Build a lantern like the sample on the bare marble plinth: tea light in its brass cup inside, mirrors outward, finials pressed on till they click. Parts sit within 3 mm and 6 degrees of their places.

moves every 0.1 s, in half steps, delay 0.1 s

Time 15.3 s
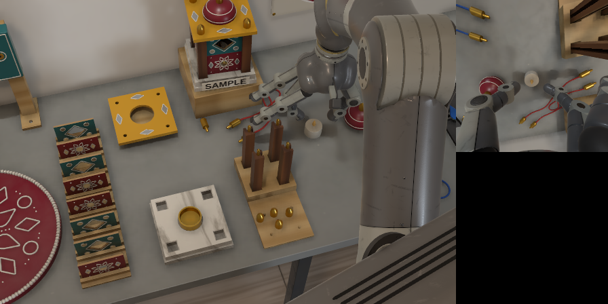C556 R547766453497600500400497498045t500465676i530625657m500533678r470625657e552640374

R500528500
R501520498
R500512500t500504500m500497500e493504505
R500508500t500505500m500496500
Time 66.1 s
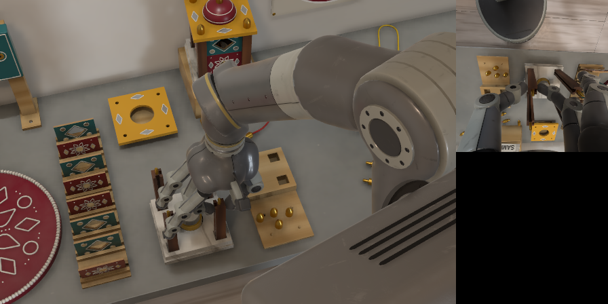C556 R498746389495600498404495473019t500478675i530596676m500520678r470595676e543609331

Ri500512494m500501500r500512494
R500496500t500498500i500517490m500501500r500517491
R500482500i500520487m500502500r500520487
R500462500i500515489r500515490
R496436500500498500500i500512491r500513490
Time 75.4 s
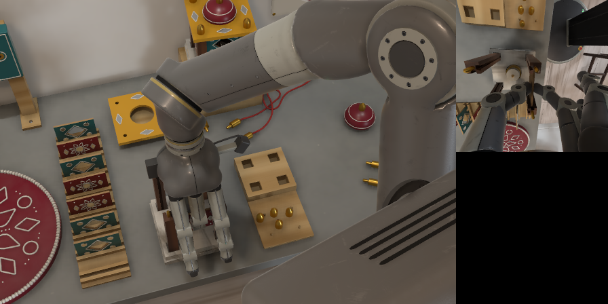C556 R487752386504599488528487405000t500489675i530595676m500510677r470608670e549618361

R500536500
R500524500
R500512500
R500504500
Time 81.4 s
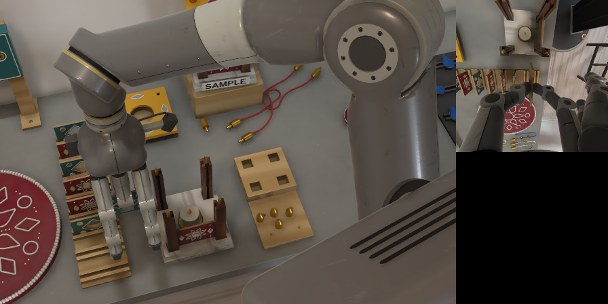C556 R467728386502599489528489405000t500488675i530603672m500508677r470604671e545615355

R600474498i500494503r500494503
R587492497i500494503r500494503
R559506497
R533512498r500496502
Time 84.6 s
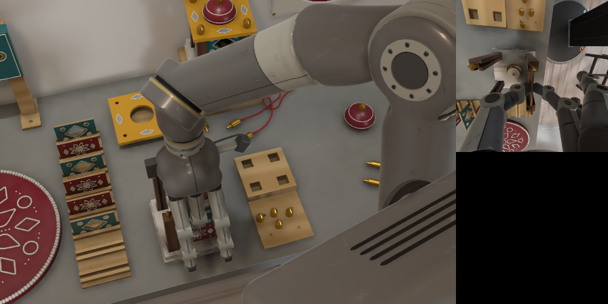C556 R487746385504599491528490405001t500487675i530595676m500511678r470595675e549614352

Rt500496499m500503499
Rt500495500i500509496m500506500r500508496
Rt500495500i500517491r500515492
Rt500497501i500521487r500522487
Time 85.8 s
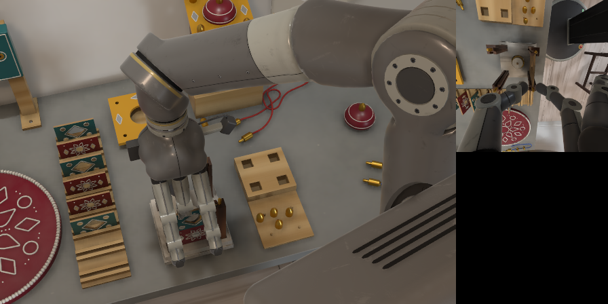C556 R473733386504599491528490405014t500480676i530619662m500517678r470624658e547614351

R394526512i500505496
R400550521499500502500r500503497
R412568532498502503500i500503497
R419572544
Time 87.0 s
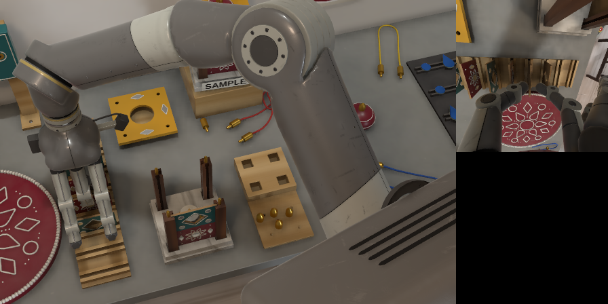C556 R436757404504599489528488405014t500480676i530624657m500517678r470622659e518644384

hold
R500512500
R500526500
R500530500
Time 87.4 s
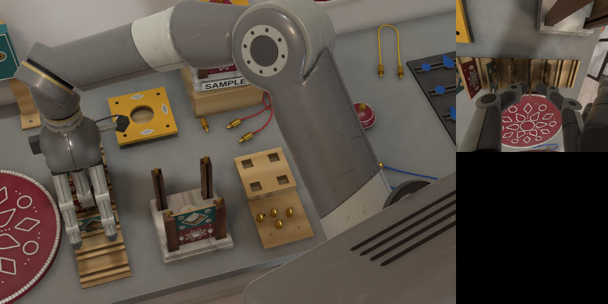C556 R436761404503599489528488405014t500480676i530624657m500517678r470622659e517645385

R501526498
R501518498
R500510500t500504500m500496500r500503498
R500506500t500505500m500495500
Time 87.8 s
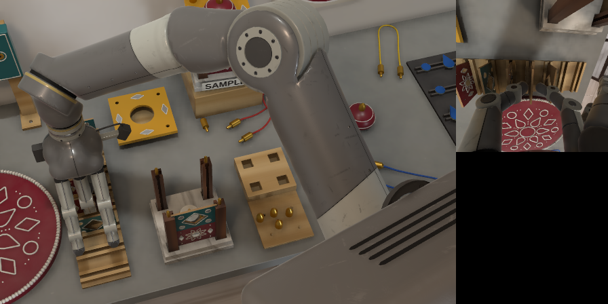C556 R437764404503599489528488405012t500481676i530624657m500517678r470623659e516647386

R500506500t500505500
Rt500505500m500495500
Rt500505500m500495500
Rt500505500m500495500
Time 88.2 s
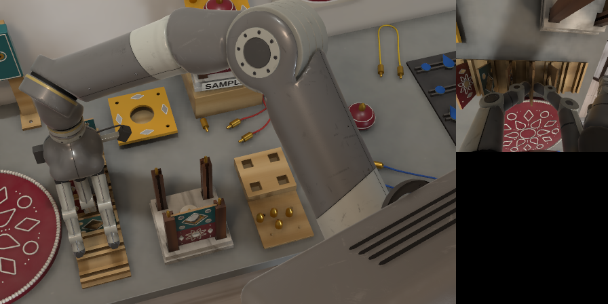C556 R436765404503599489528488405001t500487676i530624657m500511679r470624657e516648386

Rt500503498m500494497r500500501
R500496500t500511495i500494505m500482491r500494505
R500484500t500518490i500493506m500471483r500493506
R502466501500502500500t500520489i500492506m500470482r500490508
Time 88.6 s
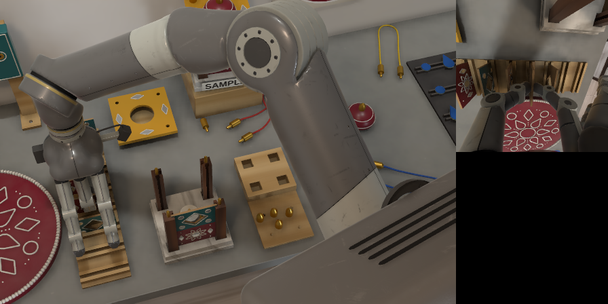C556 R436764404503599489528488405000t500488675i530620661m500509677r470618663e517647386

R508450498500512500500t500520490i500492506m500469483r500494505e522476490
R517436494500526500500i500492506r500496503
R542426487498552499500i500492505r500498501
R563420479498580499500i500492505r500498501
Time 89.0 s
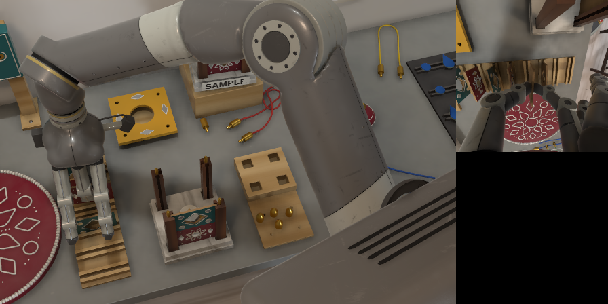C556 R441750402501599488505488401000t500489675i530611668m500509677r470610669e524637380

R574424476500592500500i500492505r500498501
R578430476498592499500i500492505r500495503
R580434477497590501500i500492505r500494503
R579438479498586499500i500493503r500495503
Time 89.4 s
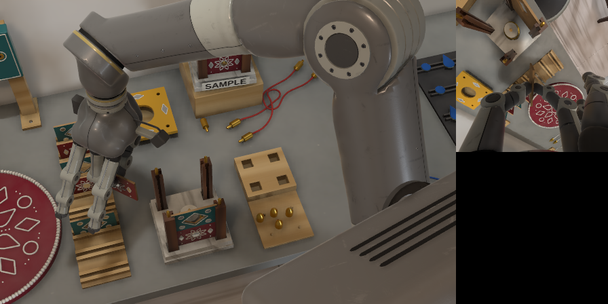C556 R460733397491599492433488427000t500489675i530600674m500509677r470604672e539619360

R577446478498580499500r500495502
R569460480498572499500i500497501r500495502
R549480487498556499500
R525498493498534499500i500498501r500495502
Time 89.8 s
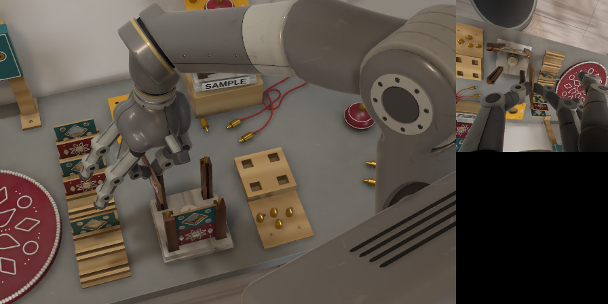C556 R472725393488599497407487465000t500489675i530596676m500509677r470598675e546610339

R510506499497518498500
hold
hold
R501500498503498499500
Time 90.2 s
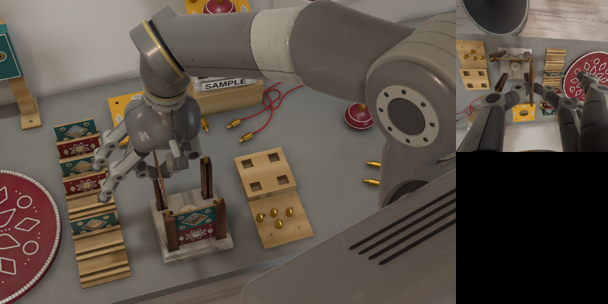C556 R474726393488599496405488473000t500489675i530595676m500509677r470595676e547610338

R502510497508498502500
R502522492512498503500
R502524492510500503500
R502520497506500501500
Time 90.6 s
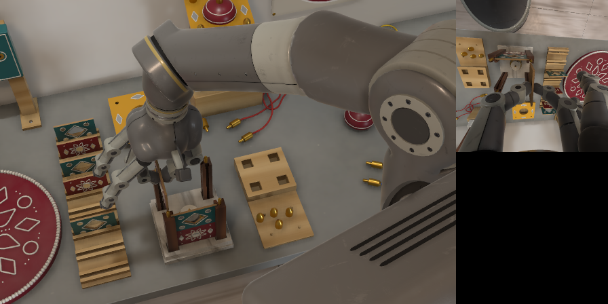C556 R474730392487599503405488471000t500489675i530595676m500509677r470595676e547610335

R503514499
R502508497502500501500
R500508496
R500514500
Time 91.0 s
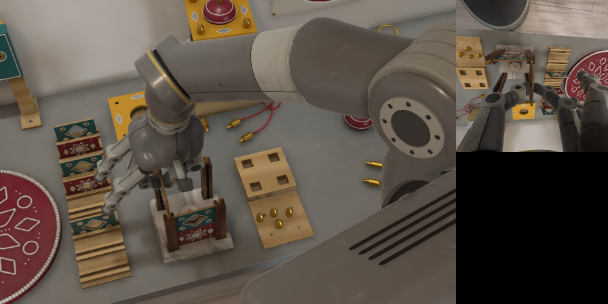C556 R474732391486599505405488471000t500489675i530595676m500509677r470595676e547610335

R500524504494500499500
R498530508488500497500
R498540508488500497500
R499550506492500498500
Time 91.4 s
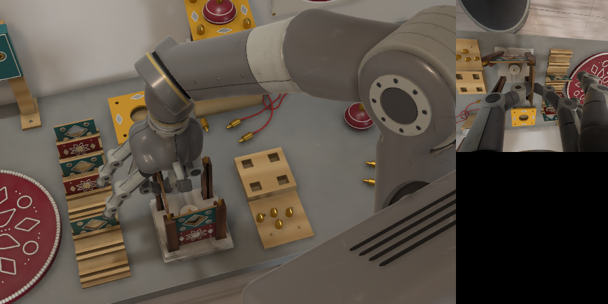C556 R474739392488599498405488472000t500489675i530595676m500509677r470595676e545612345

R499560502
R500564500
R500560500
R500554500
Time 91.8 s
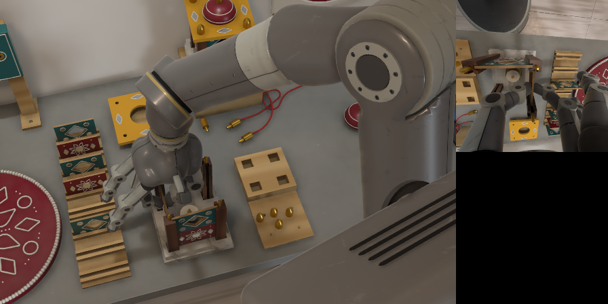C556 R474753393489599496405488472000t500489675i530595676m500509677r470595676e541616356

R501540498
R501526498
R501514498
R501508498
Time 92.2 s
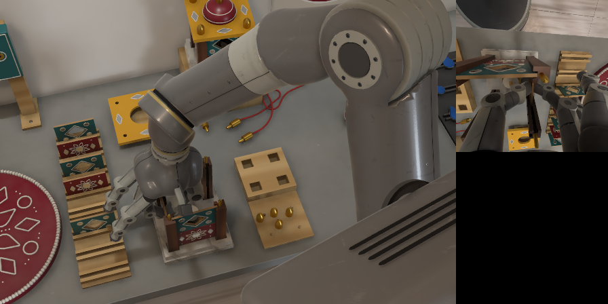C556 R474760393489599496405488472000t500489675i530595676m500509677r470595676e539619360

hold
hold
hold
R501502498t500512495m500481491
Rt500502499m500496499
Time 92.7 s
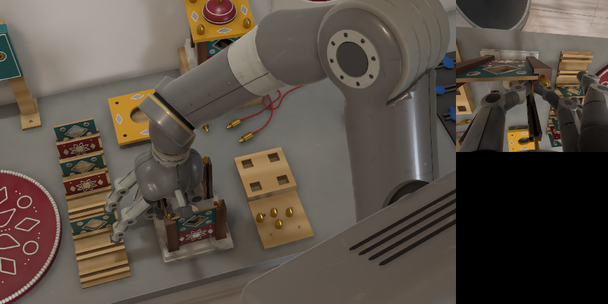C556 R474760393488599497405488472000t500489675i530595676m500509677r470595676e539619360

R500502500t500499500m500501500
Rt500497500m500502500
R500502500t500496500m500503500
Rt500495500i500505497m500505500r500505497
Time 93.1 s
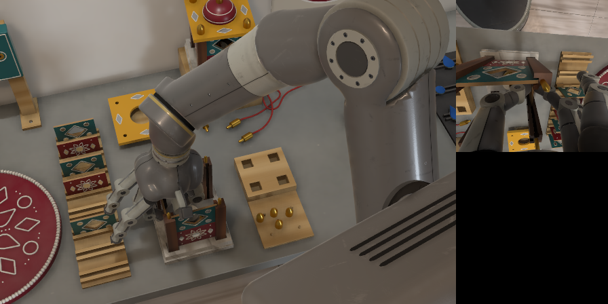C556 R474760393489599496405488472003t500486675i530595676m500512678r470595676e539619360

Rt500495500i500516491r500516492
Ri500517491r500517491
R500496500i500521487m500502500r500516490
R500482500t500499501i500515489r500514490
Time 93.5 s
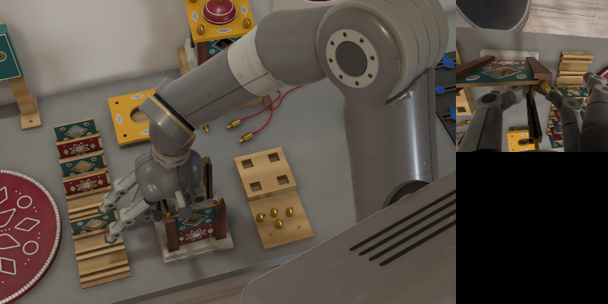C556 R474760393489599496405488472012t500481675i530610668m500517678r470610668e539619360

R500464500500498500500i500510492r500512491
R496450495500494500500i500505495
R487444490500486500500i500503497r500503497
R459446479500460500500r500502498
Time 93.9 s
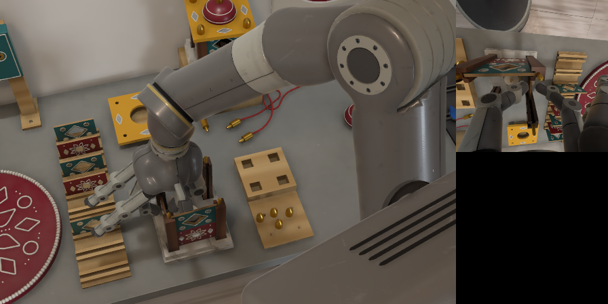C556 R473750392488599496407488467014t500481676i530623658m500517678r470623659e542616354

R430452473498432499500
R409478486499412497500r500504496
R399506507500400500500
R405532524500398500500
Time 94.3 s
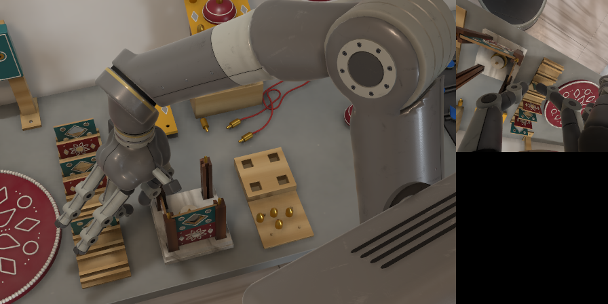C556 R457744388493599491437489423014t500481676i530624657m500517678r470622659e535622364

R419548532500402500500r500504496
R440548521499410502500
R461540508501422503500
R480528498502444501500
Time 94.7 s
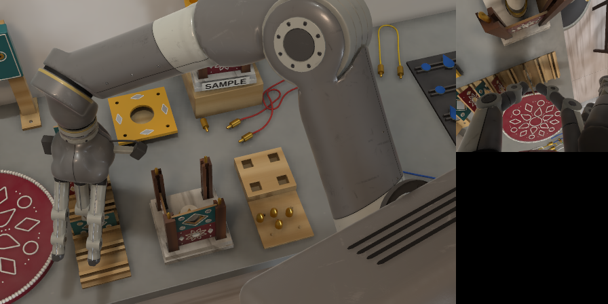C556 R441754393502599487512487401014t500481676i530624657m500518678r470622659e523638380

R492520498502466501500
R498512499502484501500
hold
hold
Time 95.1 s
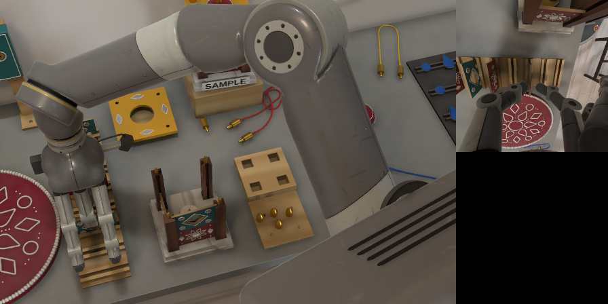C556 R440757393504599489528488405014t500481676i530624657m500518678r470622659e521640382

R500500500499500502500
hold
R502498501500500500500
hold
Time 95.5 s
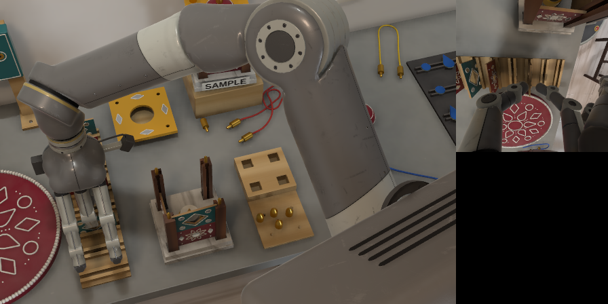C556 R440757393503599488528488405014t500481676i530624657m500518678r470622659e521640382

R500502500
R500514500
R500526500
R500528500
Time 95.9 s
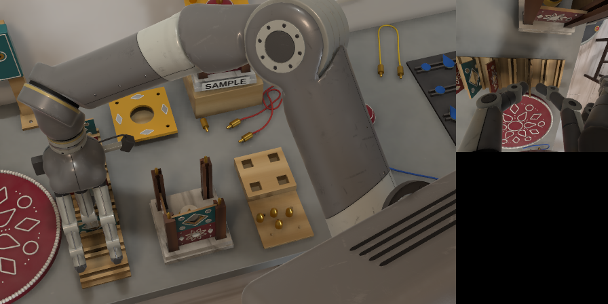C556 R440759393503599488528488405014t500481676i530624657m500518678r470622659e520641383

R500524500
R500518500
R500512500t500504500m500497500r500503497
R500508500t500506500m500495500
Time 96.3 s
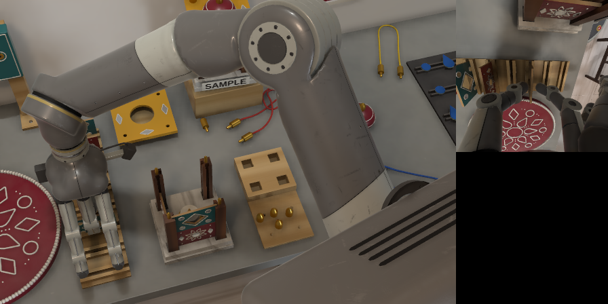C556 R440764393503599488528488405013t500481676i530624657m500517678r470622659e519643384

Rm500495500
R500502500t500506500m500495500
Rt500506500m500495500
Rm500495500
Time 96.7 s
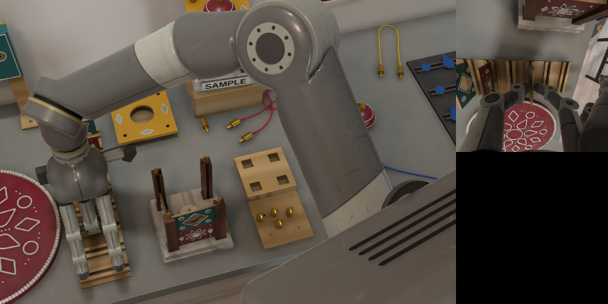C556 R440765393503599488528488405002t500487676i530624657m500512678r470621660e519644384

Rt500506497i500498502m500489495r500502498
R500498500t500513493i500495504m500477488r500499501
R500486500t500520488i500493506m500467480r500495504
R503470499500502500500i500492506m500469482r500493506
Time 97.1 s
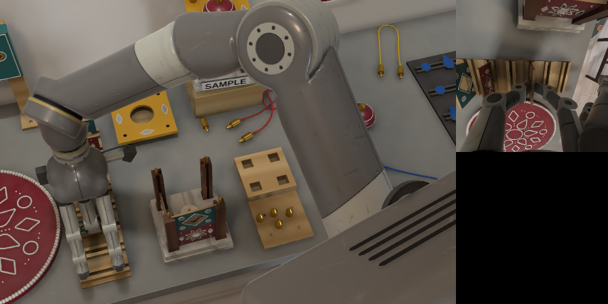C556 R440764393503599488528488405000t500489675i530620661m500510678r470619662e519643384

R507454500500510500500t500521489i500492506m500468482r500492506
R515444502500524500500i500492506r500493505
R533428510500552500500t500520490i500492505
R552414514498576499500i500492505r500499501
